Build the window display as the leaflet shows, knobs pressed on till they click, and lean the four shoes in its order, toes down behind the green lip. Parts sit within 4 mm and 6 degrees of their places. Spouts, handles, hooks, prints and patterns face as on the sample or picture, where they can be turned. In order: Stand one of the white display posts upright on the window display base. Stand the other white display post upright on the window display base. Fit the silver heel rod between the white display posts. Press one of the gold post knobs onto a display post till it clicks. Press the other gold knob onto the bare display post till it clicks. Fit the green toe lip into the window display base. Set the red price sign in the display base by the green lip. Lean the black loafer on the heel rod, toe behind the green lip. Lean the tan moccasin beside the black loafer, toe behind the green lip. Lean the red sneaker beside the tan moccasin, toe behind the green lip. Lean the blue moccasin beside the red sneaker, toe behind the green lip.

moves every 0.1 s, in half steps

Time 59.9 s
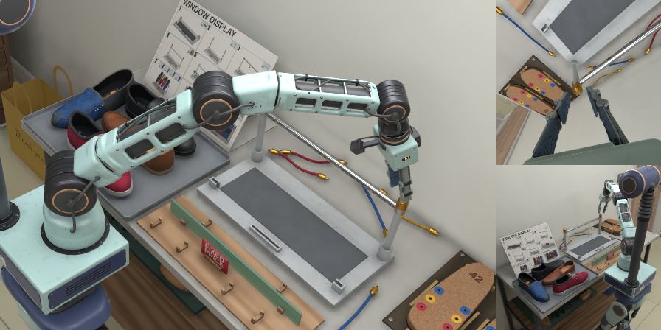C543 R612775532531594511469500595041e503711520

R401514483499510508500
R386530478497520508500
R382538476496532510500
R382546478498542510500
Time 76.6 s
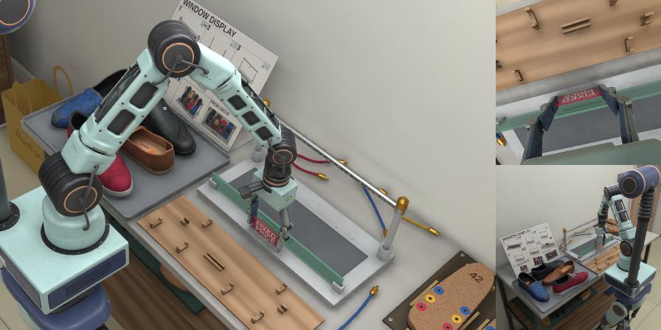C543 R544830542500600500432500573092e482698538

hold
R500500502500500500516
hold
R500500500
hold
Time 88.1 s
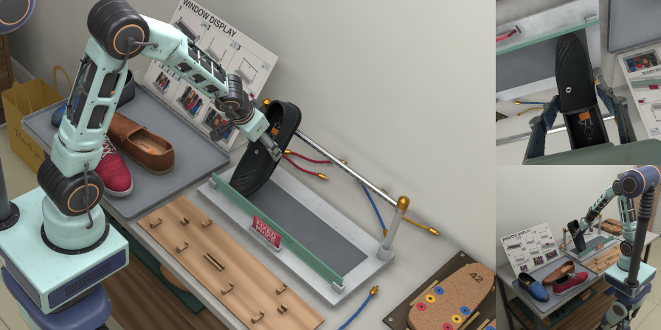C543 R540801589538585537432499573084e457682529

hold
R495490495
R490478488
R481460481
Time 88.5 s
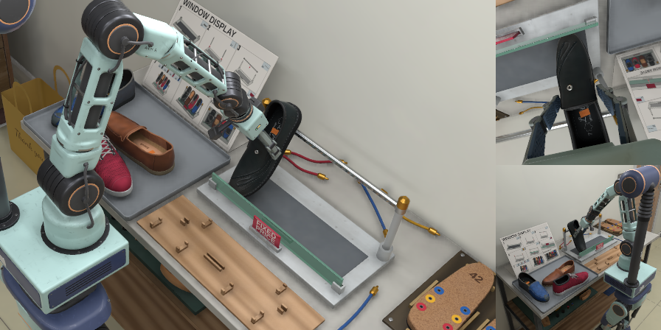C543 R538797587538585537432499573084e455682528

R473448478
R463440476499504504500
R454442481499508508517
R442458495498518516500
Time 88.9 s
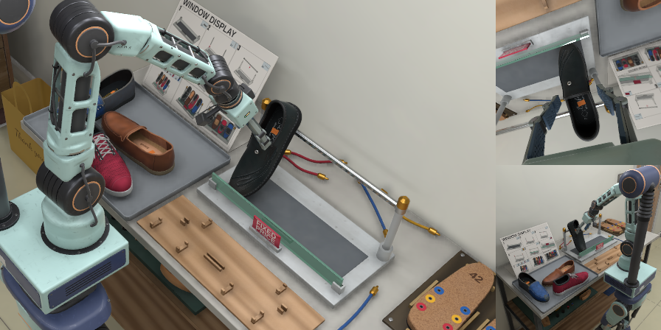C543 R529785583537586535435496576089e442678518

R429482513494530525500
R420506532491542535500
R410522547491550543500
R401532553490554549500
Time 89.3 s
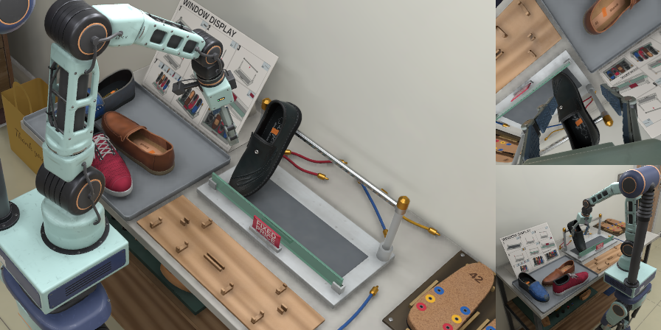C543 R510786590520596520466487593101e441678520

R398534557492554551500
R400534557494552550500
R396532559495554548500
R393532560496556542500
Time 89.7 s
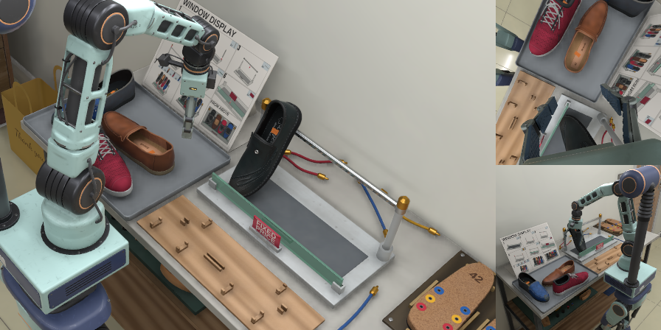C543 R488793603492599513512488599101e447681532

R393534562496558536500
R393534562494560525500
R397534561494560515500
R411536551493552503500
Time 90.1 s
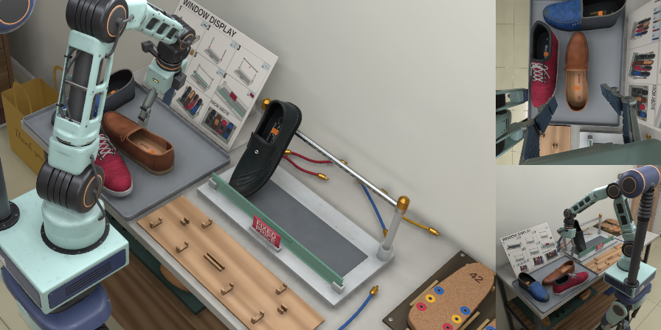C543 R466801616482597514554498584101e446683541

R427536541492544497500
R449534531494532497500
R471528518496518497500
R489520506498508500500
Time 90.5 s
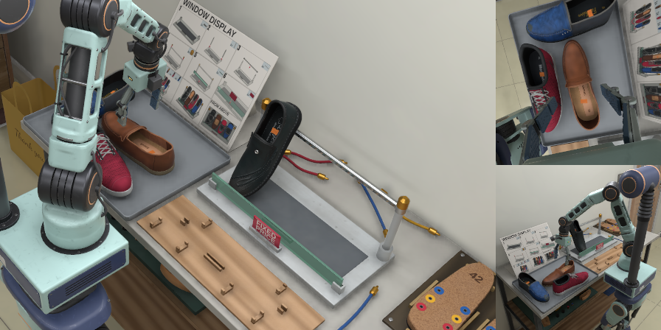C543 R456807622488598512570500572101e441685547

R498512502
R500506500
R500504500
hold
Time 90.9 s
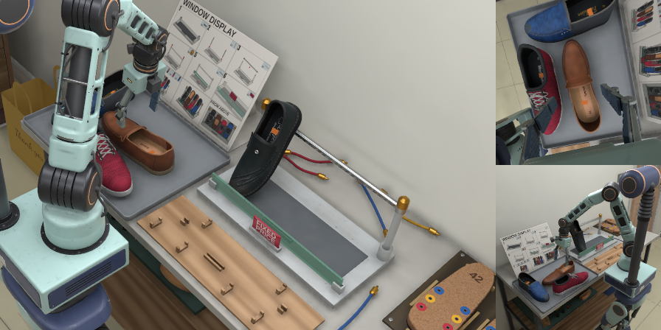C543 R456809622487598513571500571101e442686549

hold
hold
R500506500
R502514502
R502528502
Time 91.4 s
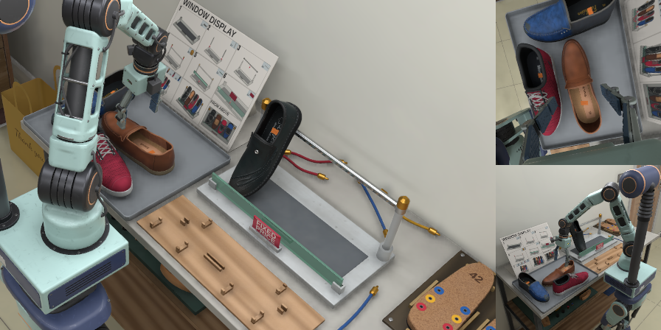C543 R456811622487598513571500571101e442686550

R500540502500500498500
R500550502
R500556502
R500556500
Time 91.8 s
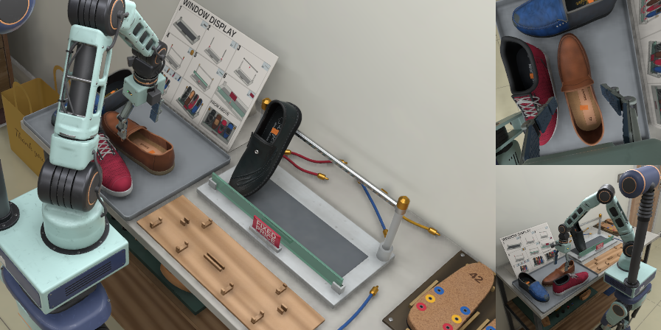C543 R456821623488599513571499571101e444690556

R500550500
R500540500
R500530500
R500516500
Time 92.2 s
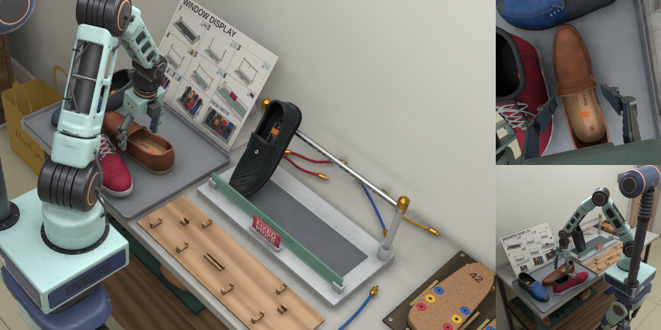C543 R456831623488599513571499571101e446694562

R500506500500500500460
R500502500500500500460
R500502500500500500460
R500502500500500500460
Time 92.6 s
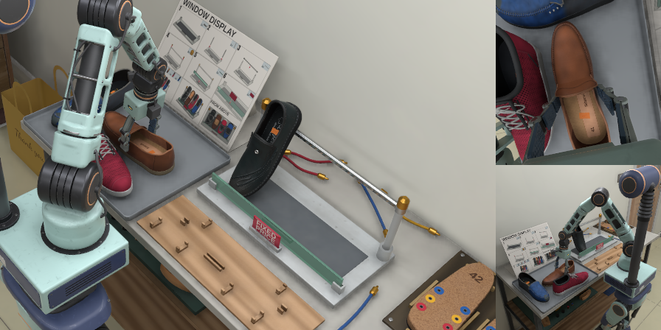C543 R456832623488599513571499571083e446694562

R500502500500500500490
R500502500500500500490
R500502500500500500490
R500502500500500500490
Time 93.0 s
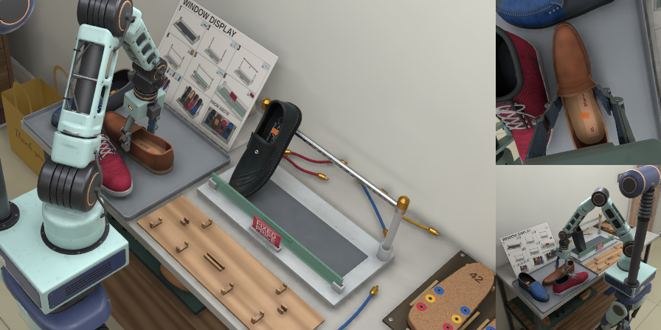C543 R456832623488598513571499571077e446694562

R500502500500500500490
R500504500500500500490
R500504500500500500490
R500504500500500500490
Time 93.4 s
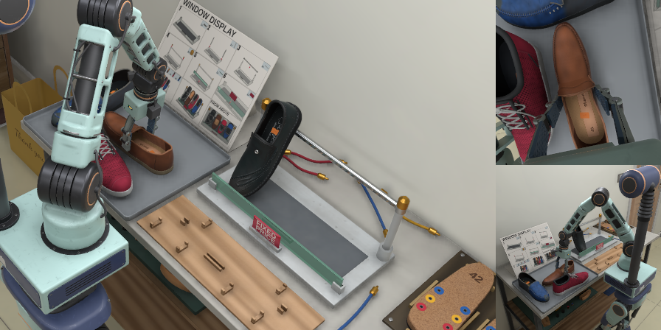C543 R456832623488598513571499571073e446694562

hold
R500498500
R500486500
R500466500
R500442500
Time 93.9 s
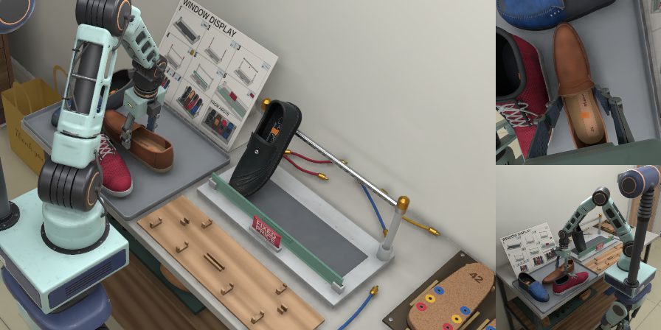C543 R456828623488598513571500571073e445693560

R502422500
R504410499500498500500
R511408492502492502500
R527410484503484505500
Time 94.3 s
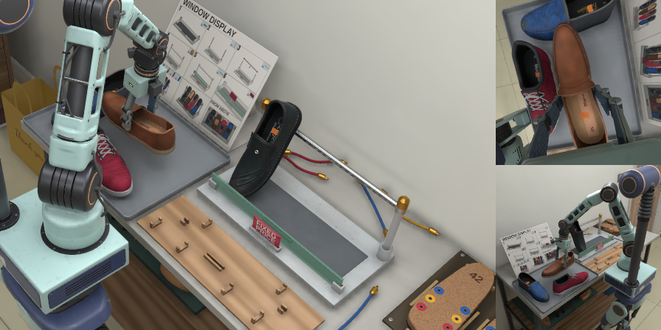C543 R457810622487598513569499573073e442686549

R546412475507472505500
R562418465509464505500
R573420459511458506500
R580420456512454502500
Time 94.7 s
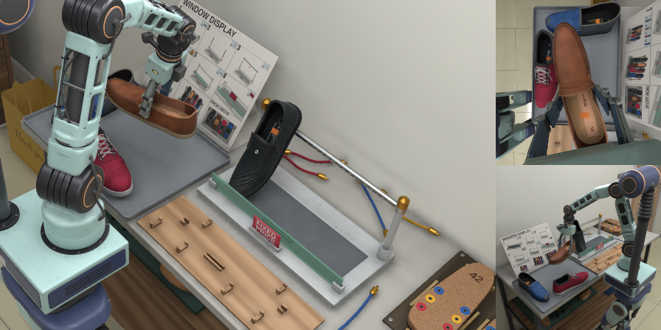C543 R468794616481597515551497586073e445682537

R582422456511454496500
R582420454512454488500
R582422454513456482500
R584424454516456478500
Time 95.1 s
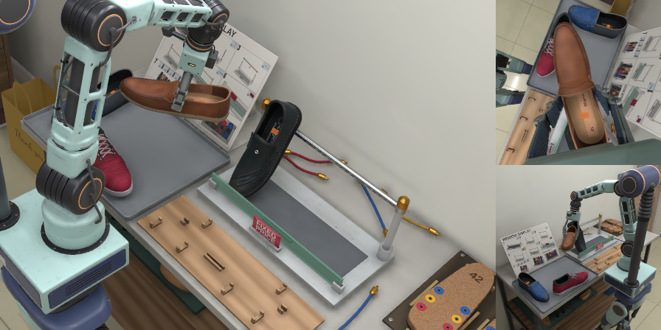C543 R488774604481597518514485598073e446680529

R586426453518456474500
R589430451521456471500
R587440449521458467500
R591450447524458463500
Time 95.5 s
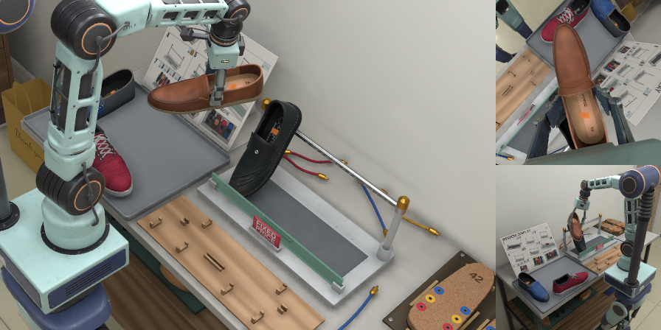C543 R507759593495596529476471593073e442678520

R589468447524460463500
R594484444521462459500
R592506443517470458500
R590524441513478457500
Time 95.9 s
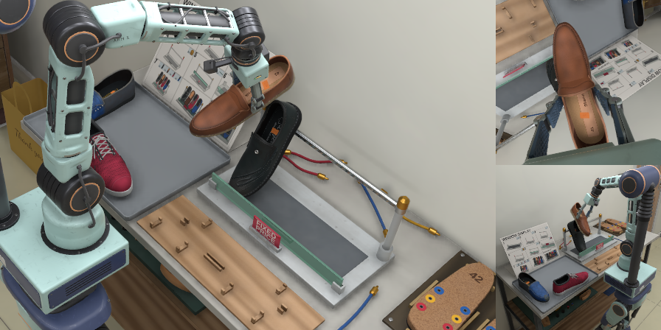C543 R527756581512589545443470576073e440677514

R586546440507486457500
R582562444503494456500
R572572454498500461500
R564578463495502467500
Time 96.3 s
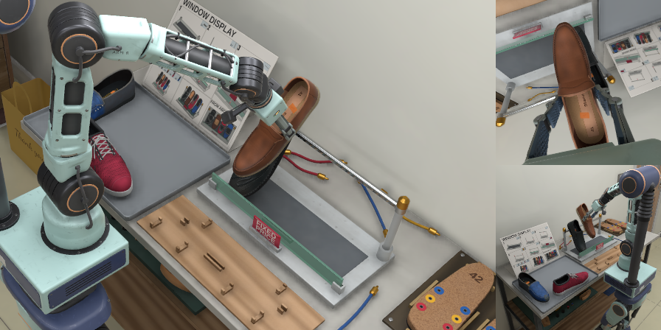C543 R545768569537579549431488572073e442678514

R554578480496502475500
R543570497497502483500
R533562509497502491500
R524552518
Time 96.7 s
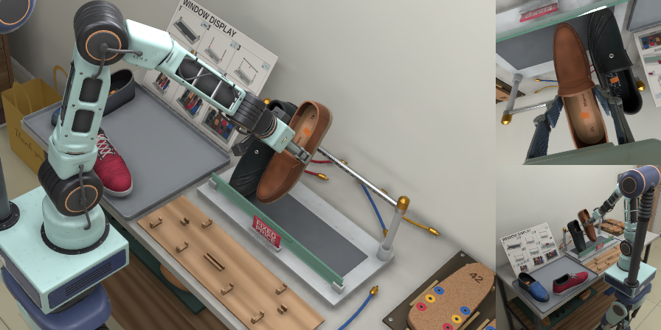C543 R555782567548575546431499573073e452680520

R515538519
R510524514
R505510509
R501504506
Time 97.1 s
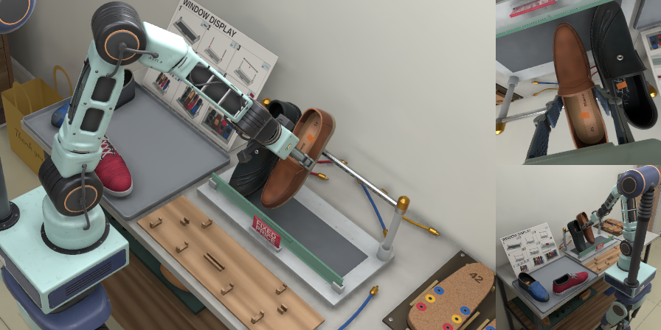C543 R558789570548575546431499573073e458682524

hold
hold
hold
R500510500e502504510
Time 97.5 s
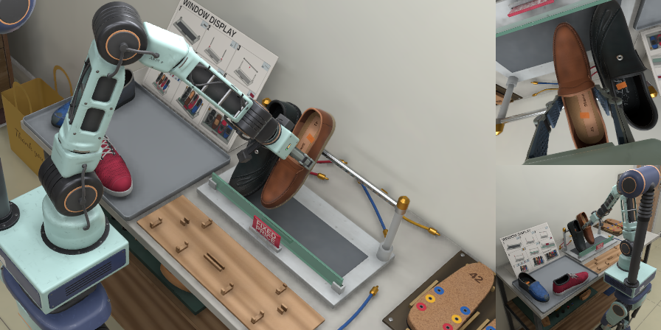C543 R558790570548574546431499573073e458682524

R500522500498502502500e510506516
R498526502
R498524498
R497524495
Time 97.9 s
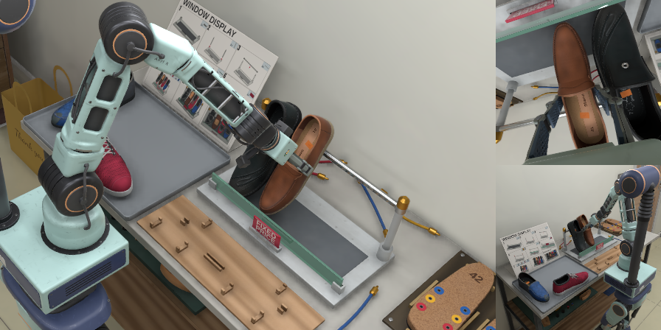C543 R558795570548575545432500573073e461683526

R497522495
R495516495
R493514495
R494512497
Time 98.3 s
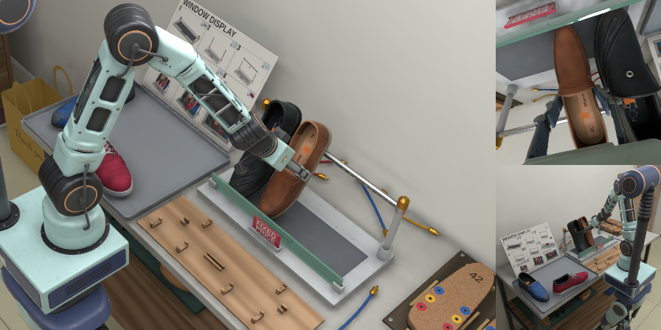C543 R557799569548575545432500573073e463684527

R496510497500500502514
R498506498
hold
hold
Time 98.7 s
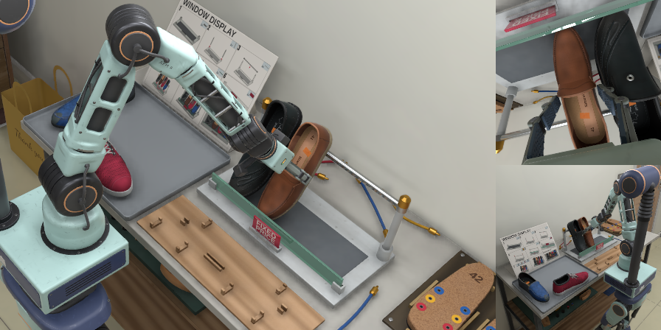C543 R557800569548575545432499573087e464684527

hold
hold
R494490497
R489478492
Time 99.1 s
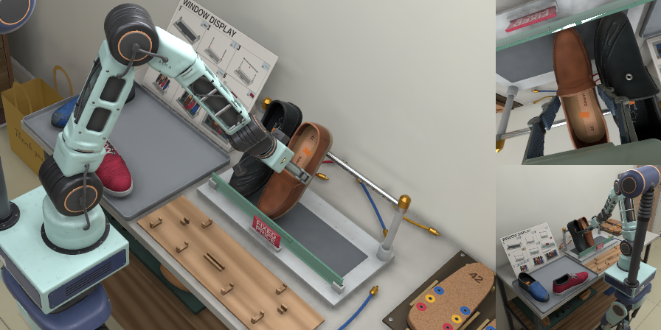C543 R557800569548575545432499573087e463684527

R482462483
R475448478
R463438478498498500500
R454440485496494501500
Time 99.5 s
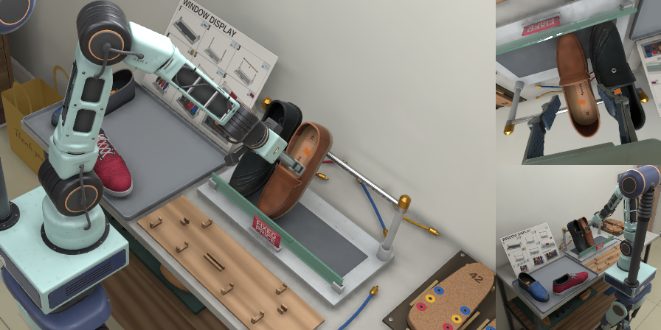C543 R550787564548576545431500573087e452680520

R441456501493484507500
R430478522488476510514
R414500543484466514500
R404516560479460515500
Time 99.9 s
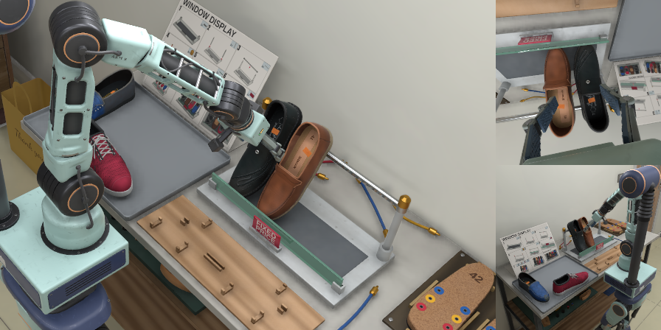C543 R533784570532583545418500557101e441678514

R399524565477456515500
R395526563478456513500
R394524558476458510500
R390524556474456508500
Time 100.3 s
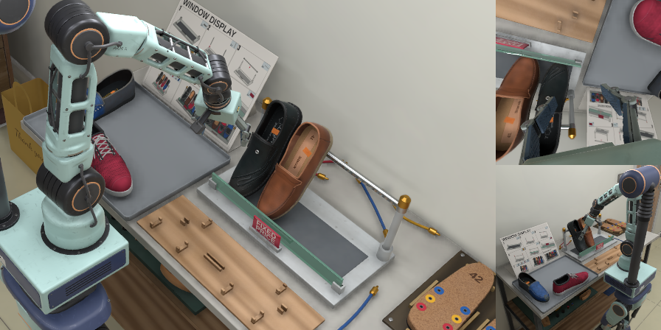C543 R513788582513592538405501531101e441678516

R389524552475458506500
R387524549477458505500
R388522543477460503500
R384522541476458500500
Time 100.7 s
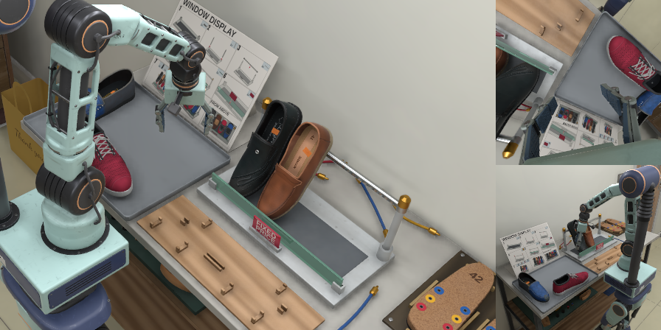C543 R488794593501598522400501500101e440678521

R383522537476460498500
R384522533478462497500
R380522530478462497500
R382520528481462495500
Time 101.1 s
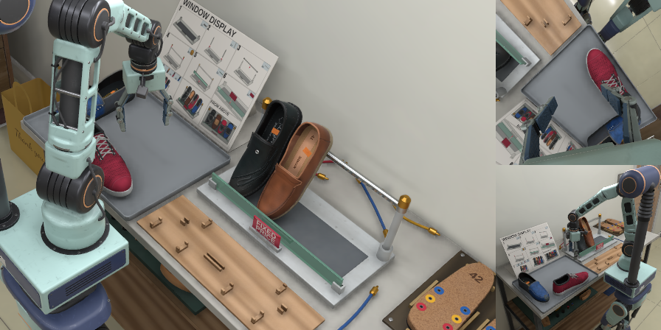C543 R459799602501600501406501467101e440679530

R383520526481462493500
R383520524481464493500
R400524521485470494500
R419528516487474494500
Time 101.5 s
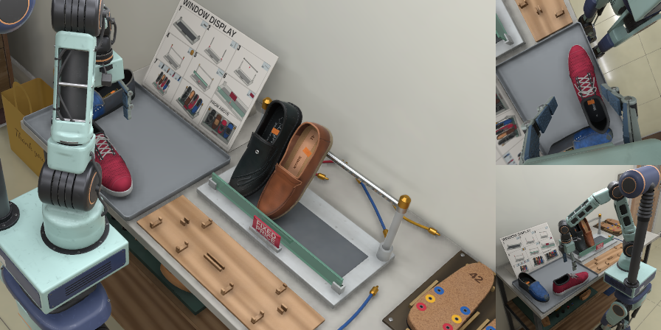C543 R436804607509599489417501444101e436683542

R446526510493482495500
R465526505496488497500
R486518502
R498510502
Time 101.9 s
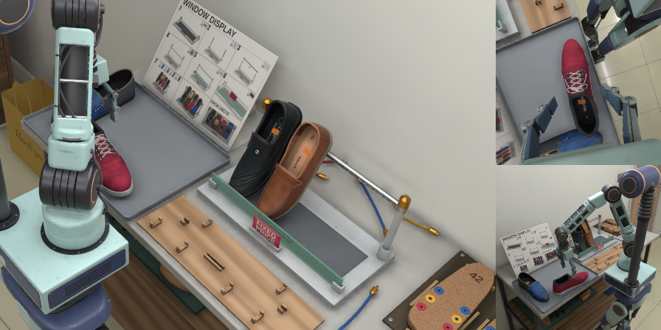C543 R429809608512598486422501438101e434686549

R502506500
R500504500
R500502500
hold
hold
